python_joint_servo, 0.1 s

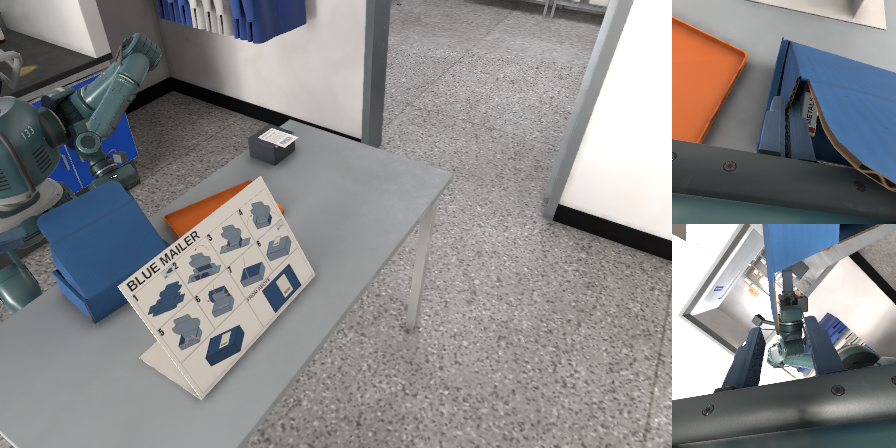R joints 111 71 -109 109 -9 49 45, 430 -146 217, 8 97 -21, -59 -13 -80, 40. L joints 137 31 -127 129 -114 59 104, 467 111 133, 70 -4 -71, -2 -100 3, 2. Torso joints 252. Base. Camera 1485 -365 964, -46 60 -66, 79 61 0
right.servo_j([1.939, 1.236, -1.896, 1.911, -0.153, 0.852, 0.790])
right.gripper.move(0.040)
left.servo_j([2.392, 0.542, -2.224, 2.254, -1.982, 1.033, 1.815])
left.gripper.move(0.002)
torso.move(0.252)
base.move(0.000, 0.000, 0.000)

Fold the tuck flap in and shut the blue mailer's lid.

right.servo_j([1.827, 1.220, -1.852, 1.900, 0.013, 0.846, 0.698])
left.servo_j([2.390, 0.544, -2.225, 2.257, -1.989, 1.033, 1.821])
left.gripper.move(0.000)
